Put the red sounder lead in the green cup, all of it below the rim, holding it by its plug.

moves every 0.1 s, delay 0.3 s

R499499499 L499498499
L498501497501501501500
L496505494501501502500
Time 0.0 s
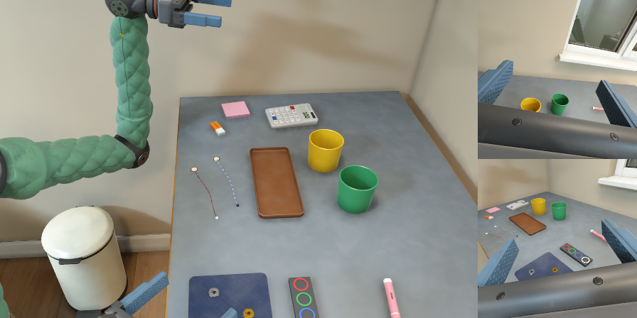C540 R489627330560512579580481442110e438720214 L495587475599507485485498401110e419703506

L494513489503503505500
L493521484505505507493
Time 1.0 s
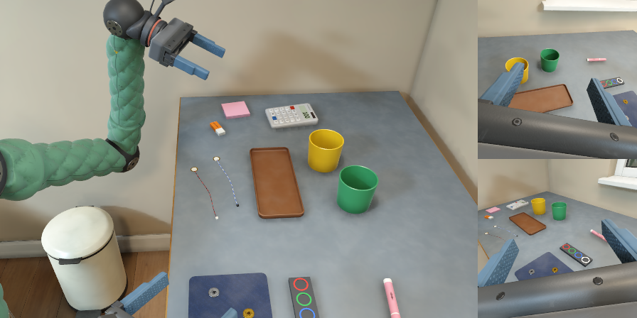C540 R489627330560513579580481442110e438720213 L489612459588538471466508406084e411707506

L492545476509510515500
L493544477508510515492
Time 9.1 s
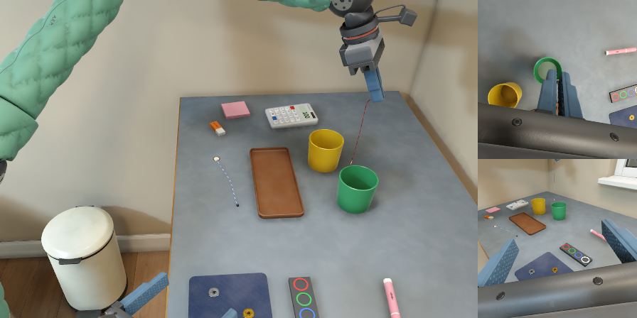C540 R489627330560513579580482442110e439719214 L572616436539591483461500408005e435569498

L504498498
L501498498
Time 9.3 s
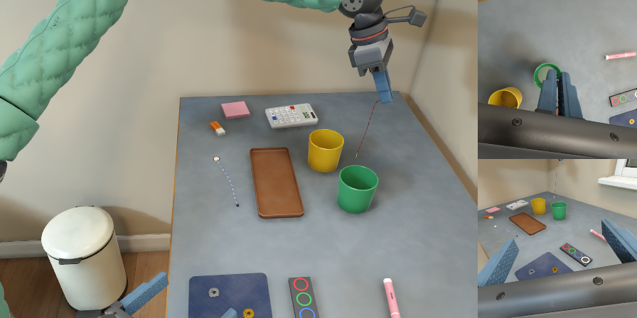C540 R489627330560513579580481442110e439719214 L577616435539591483461500408005e438569496

hold
hold
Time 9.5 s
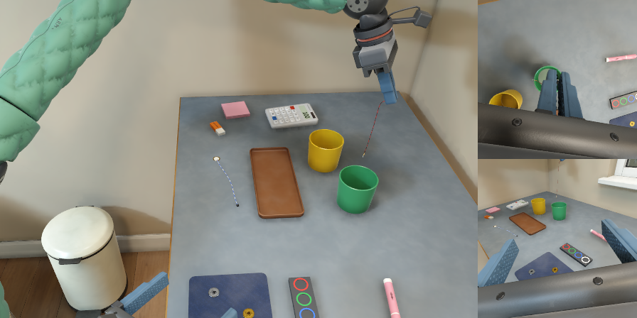C540 R489627330560513579580481442110e439719214 L579617435539591483461500408005e440569495

hold
hold
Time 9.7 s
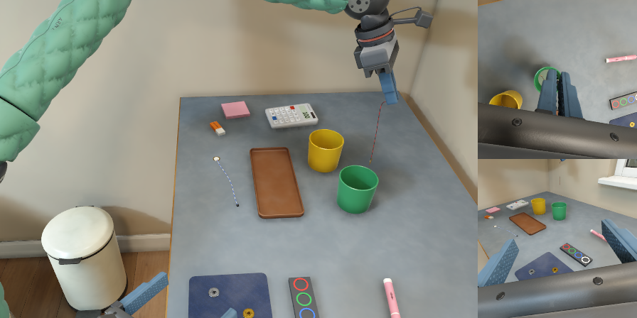C540 R489627330560513579580481442110e439719214 L579617435539591484461500408005e440569494

hold
hold
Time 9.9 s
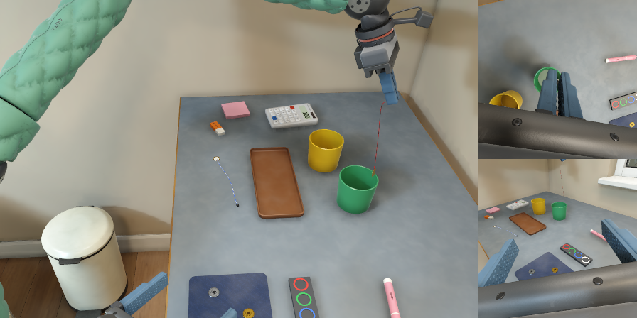C540 R489627330560513579580481442110e439719214 L579617435539591483461500408005e441569494

hold
hold
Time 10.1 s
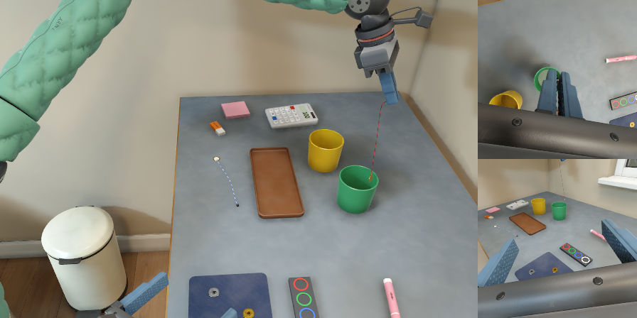C540 R489627330560513579580481442110e439719214 L579617435539591483461500408005e441569494

hold
hold
